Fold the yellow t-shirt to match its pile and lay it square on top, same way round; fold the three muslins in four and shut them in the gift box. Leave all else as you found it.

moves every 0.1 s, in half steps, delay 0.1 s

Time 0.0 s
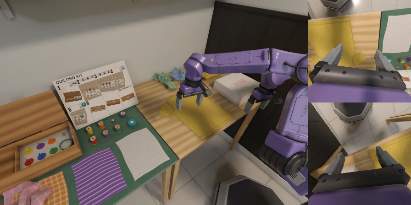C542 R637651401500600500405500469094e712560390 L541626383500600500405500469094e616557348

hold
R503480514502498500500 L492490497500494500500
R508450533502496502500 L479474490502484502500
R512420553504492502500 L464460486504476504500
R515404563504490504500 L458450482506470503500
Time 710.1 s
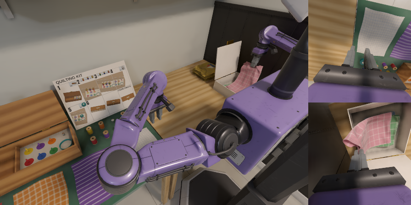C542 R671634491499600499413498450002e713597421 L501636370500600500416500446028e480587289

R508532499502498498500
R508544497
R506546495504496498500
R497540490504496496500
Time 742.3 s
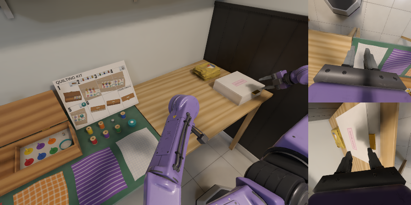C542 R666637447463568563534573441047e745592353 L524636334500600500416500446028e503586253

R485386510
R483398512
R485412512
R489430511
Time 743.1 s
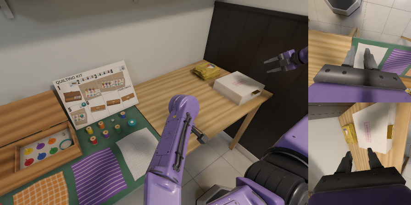C542 R662612449463568563534573441047e745591360 L524636334500600500416500446028e503586253

hold
hold
hold
hold
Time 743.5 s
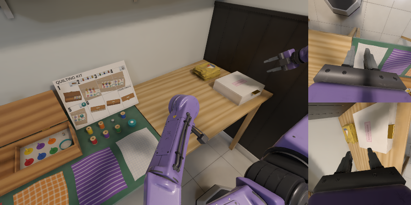C542 R662611450463568563534573441047e745591361 L524636334500600500416500446028e503586253

hold
hold
hold
hold
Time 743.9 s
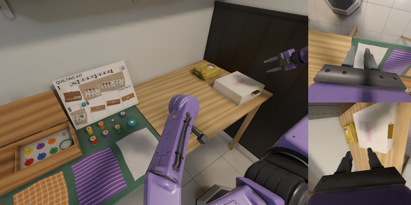C542 R662611450463568563534573441047e745591361 L524636334500600500416500446028e503586253

done
